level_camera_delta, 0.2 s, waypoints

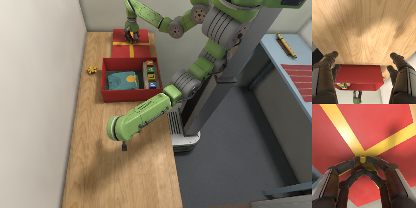R -90 828 1054, 0 100 0, -92 0 40, 10, tips 18 -15 145, 18 11 145, -18 5 146, -18 -5 145. L -74 764 348, -4 90 43, -99 0 -11, 125, tips 18 71 147, 18 -70 147, -18 -70 147, -18 70 147. Base. Camera 894, 8 84 54, 100 -10 0

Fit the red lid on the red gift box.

R497490499500500500490t500513494i500481490m500477487r500522488 L500500500500500500499t500500500i500500500m500500500r500500500 B500500500
